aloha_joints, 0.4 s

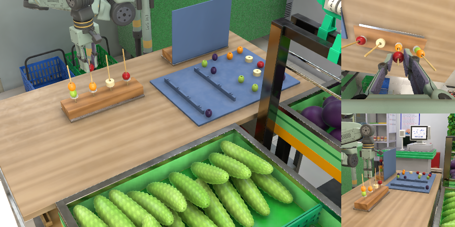R joints 80 109 -69 103 -66 105 4, 631 -180 179, 0 0 -100, 45 -90 0, 27. Torso joints 588. Base. Camera 1928 -240 934, -76 21 -61, 27 96 -1
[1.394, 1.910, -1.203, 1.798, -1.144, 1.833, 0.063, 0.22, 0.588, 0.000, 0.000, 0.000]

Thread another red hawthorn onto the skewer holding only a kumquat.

[1.410, 1.848, -1.269, 1.877, -1.210, 1.764, 0.082, 0.19, 0.588, 0.000, 0.000, 0.000]
